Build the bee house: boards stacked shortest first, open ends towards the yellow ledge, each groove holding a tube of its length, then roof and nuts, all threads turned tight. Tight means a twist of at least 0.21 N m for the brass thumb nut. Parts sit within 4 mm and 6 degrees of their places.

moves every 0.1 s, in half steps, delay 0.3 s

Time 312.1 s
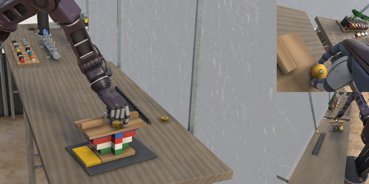C521 R490635550500600501591500458018t512518604i517560605m506537554r492533550l482533545e441534537

R496500502500380500500
R496500502497380499500
R496500502498380501500
R499500503500382500500
R497500504501380502500t501505500i496502500m500500508r499501506l500500505
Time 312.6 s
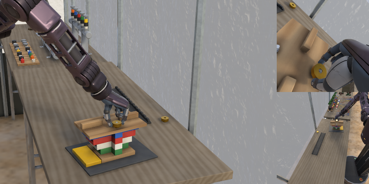C521 R489635550500600500584500554017t512518604i517558605m506537554r492533550l482533545e428542522

R498500505500378500500i496502500
R497498504500396500500i497497499
R497498504501470502500t502519494i501480494m499500500r500501500l500501500
R497498504501554502500t504533485i505467485m500500497r500500498l500500498e474470488
R496496502498606501500t505540478i507463479l501500498
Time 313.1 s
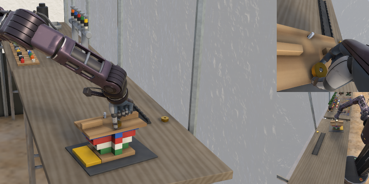C521 R490635550501600500502500600015t513521605i513560605m506537562r491534555l482533550e434559521

R496496502500620500500m500500497r500500498l501500498
R497498504500622500500t506540478i507462478m500500497r500500498l501500498
R500496504502622499500t506537480i507463480r500500498
R500496504502620499500t505533484i505467484m500500497r500500498l500500498
R502496504500620500500t506528488i504472488r500500498
